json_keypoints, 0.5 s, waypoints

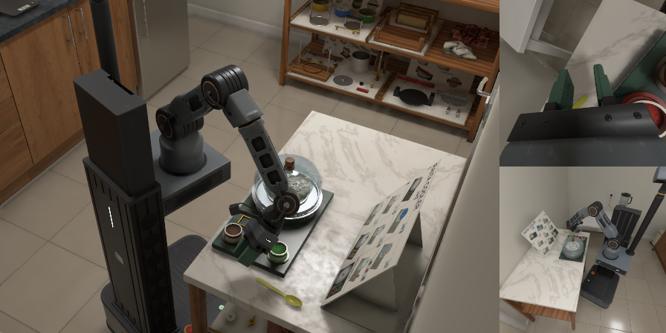R -81 -450 74, -70 11 -71, 43 86 -29, 33. Base. Camera -742 -1157 1222, 52 55 -65, 74 -68 2
{"arm": {"points": [3.1, -462.7, 158.5, -92.1, -472.0, 81.4, -69.7, -427.0, 66.1]}, "base": [0.0, 0.0, 0.000]}

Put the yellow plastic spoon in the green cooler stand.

{"arm": {"points": [-12.8, -516.7, 162.1, -97.3, -503.7, 73.9, -59.7, -470.3, 58.5]}}
